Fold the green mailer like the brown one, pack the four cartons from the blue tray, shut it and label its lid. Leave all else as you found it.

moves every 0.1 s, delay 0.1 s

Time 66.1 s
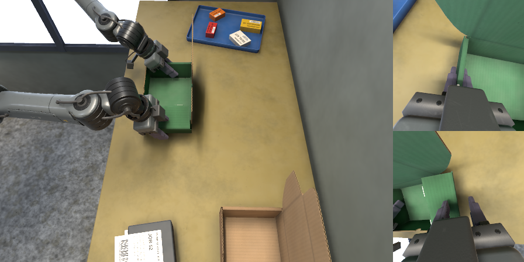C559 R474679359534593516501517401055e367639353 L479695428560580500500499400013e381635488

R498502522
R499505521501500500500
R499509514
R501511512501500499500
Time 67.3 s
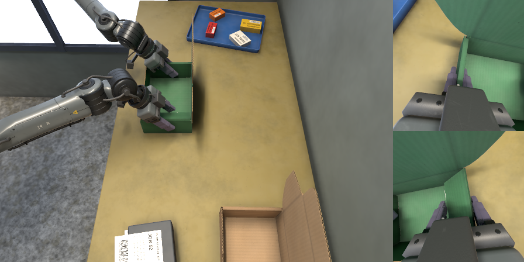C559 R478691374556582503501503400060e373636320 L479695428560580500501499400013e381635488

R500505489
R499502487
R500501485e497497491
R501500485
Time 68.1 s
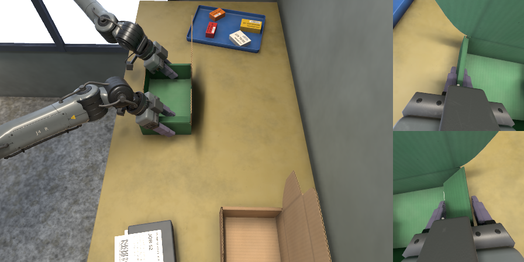C559 R478693370561579501502500400062e375634314 L479695426560580500500499400013e381635487

R501500490499501499460 L499501505501500497540
R501500490499501500460 L499498504500500498540
R502500491 L499494505500500499540
L490484502500500499526
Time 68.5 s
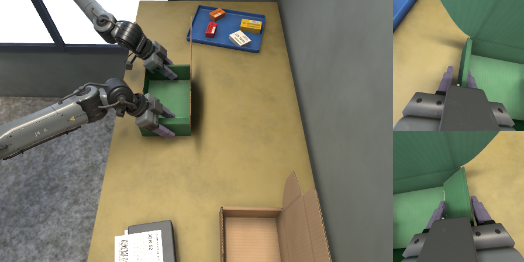C559 R478693368561579501502499400060e375634313 L478694427561579500501500400036e382635487

L480473500
L474466500
L474465500
L483478500
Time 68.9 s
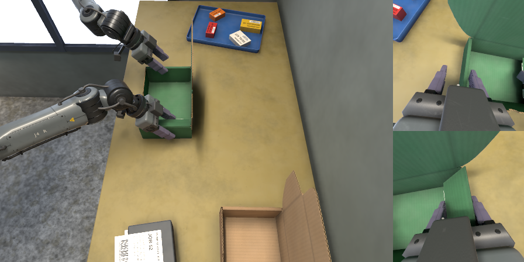C559 R479693367561579500501499400059e375634313 L469682427562579500501500400055e380633494

R500500501500500500490
R500501500500500499490 L500500499
R500500500500500499490
R500500500500500500490
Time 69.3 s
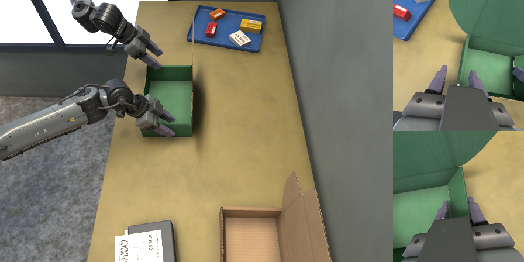C559 R479693368561579500501499400045e375634313 L466678427562579500501500400055e382631498

R501500500500500500490
R500500500500500500464 L500500500
hold
hold
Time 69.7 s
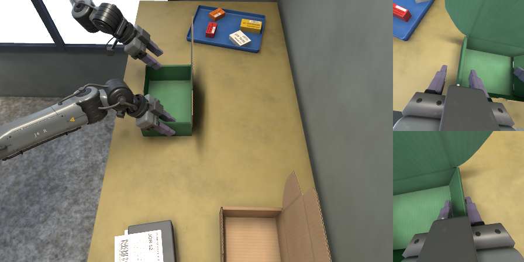C559 R479693368561579500501500400033e375634313 L466678427562579500501500400055e382631498

hold
R500501500
hold
hold
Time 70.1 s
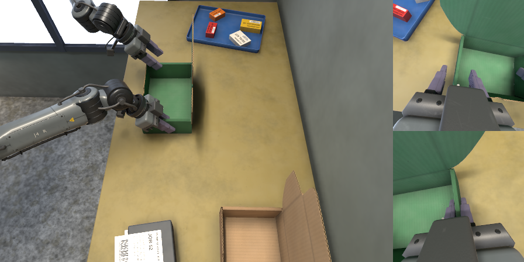C559 R479693368561579501501500400014e374634313 L466678427562579500501500400055e382631498

hold
hold
L501500500
hold
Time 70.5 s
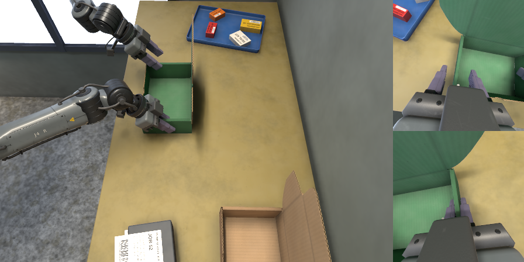C559 R479693368561579501501500400013e375634313 L466678427562579500501500400055e382631498

hold
L500500500
hold
hold
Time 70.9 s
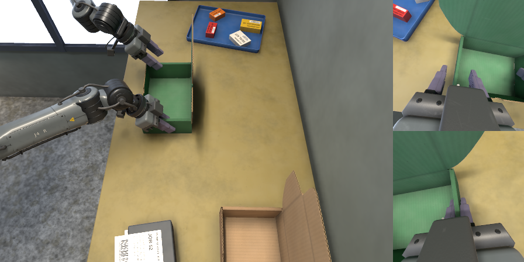C559 R479693368561579500501500400012e375634313 L467678427561579500501500400055e382631497

hold
R499504500500500500507 L499496510501507502512
R498508499 L499493521503514505500
R496511500 L505494529503514505500
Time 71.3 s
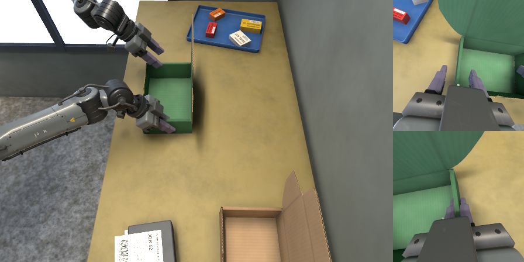C559 R479693367561579501501500400012e375634313 L467677430560580497494501400055e379631498

R495513499 L514495529502512504500
R493516498499500500507 L519497529503512505500
R491519497496500501500 L528500532504514506500
R490520496493500501500 L536503532504515506500
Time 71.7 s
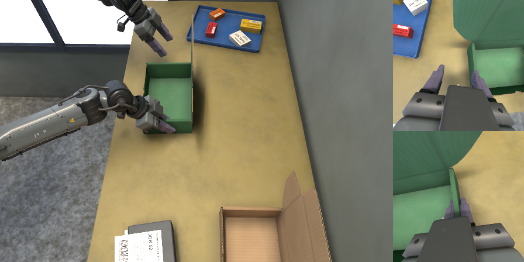C559 R479694367562579500501500400014e374634313 L474675442552585490474504404067e363636487

R489521496491500500500 L539504530504516507500
R489521496490500499500 L538503530504517507500
R489520496492500499507 L538503529503517507500
R489519497494501500500 L537504529504516507500
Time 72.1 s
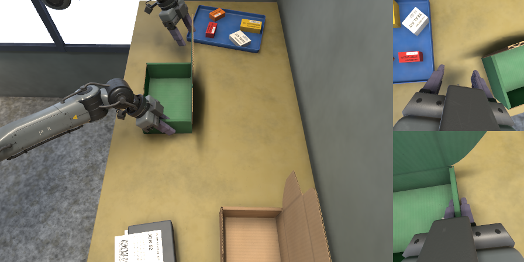C559 R479695367561579495502492400016e377633313 L493677455540590482450505413067e382638467

R489519497495501500507 L538503529504516506500
L538503529504516506500
R489519497 L538503529504516507500
L536504528504516507500
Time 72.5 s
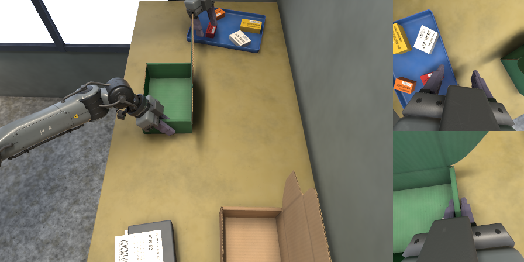C559 R478695367561579494502491400016e378633313 L511677467527594479430504429067e409626473

L529504524504516507500
L519503518503514506500e541450510
L507503510502508503500e521473502
hold
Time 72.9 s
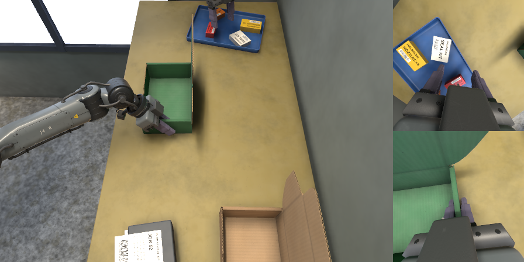C559 R478695367561579494502490400016e378633313 L524677476514597478416500446067e433603482

hold
hold
hold
hold
L494502500
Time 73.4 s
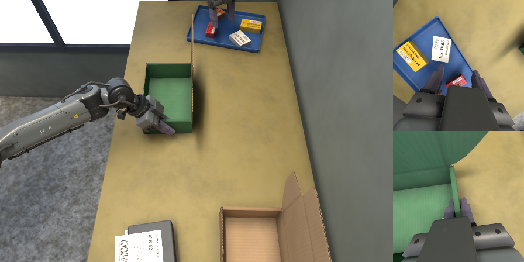C559 R478695367561579494502490400016e378634313 L524678476514597479415501447067e434601482

L493503500
L493504500
hold
L495502501500500501500
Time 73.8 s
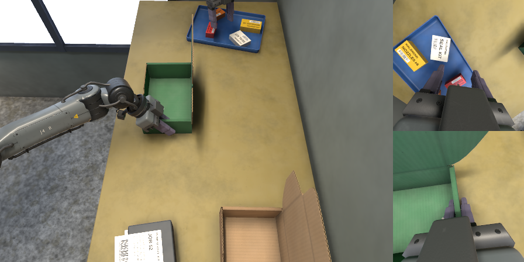C559 R478695367561579494502490400016e378634313 L523679476514597479415501447067e433603482

hold
hold
R488520497497501499509
R487522497
